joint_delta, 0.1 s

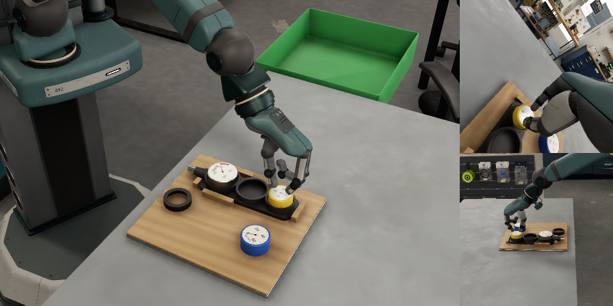R joints -11 37 82 23 -15, 723 133 65, 6 -15 -99, 92 39 0, 6, tips 15 32 124, 16 62 125, 6 44 75. Torso joints 479. Camera 1266 -374 726, -63 46 -63, 59 81 0

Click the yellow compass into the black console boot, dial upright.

R506501498508588499t500500500i500500500m500500499
